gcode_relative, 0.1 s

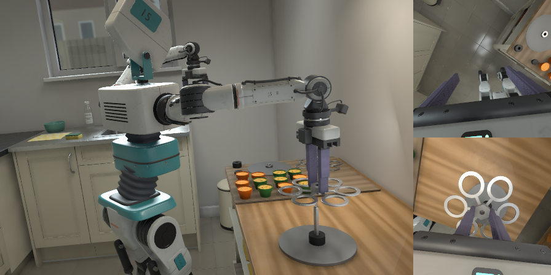R 104 -731 1021, 1 0 -100, -46 -89 -1, 38. L 428 104 1166, 0 0 -100, 0 -100 0, 128. Base. Camera -697 -1199 1373, 65 73 -22, 73 -68 -8

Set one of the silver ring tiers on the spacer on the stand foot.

T1 G91 G1 X-9.1 Y-3.0 Z0.2 A0.1 B0.3 C-0.7 S31.8
